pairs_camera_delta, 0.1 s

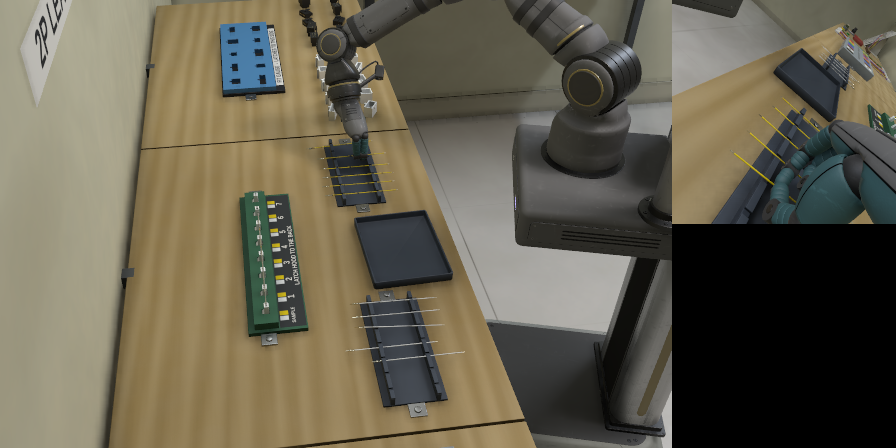R 49 -128 1478, 12 76 64, 13 63 -77, 0, tips 15 33 90, 16 42 91, 6 36 58. Base. Camera 1647, 0 -78 -63

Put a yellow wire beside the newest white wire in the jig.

position x=-5 y=-15 z=-27 rotation rx=+0.3 ry=+4.9 rz=-0.5 thumb thumb_x=+1 thumb_y=+3 thumb_z=-2 index index_x=+0 index_y=-2 index_z=-1 middle middle_x=+0 middle_y=+1 middle_z=+0 | base forward=+0 left=+0 turn_left=+0.0
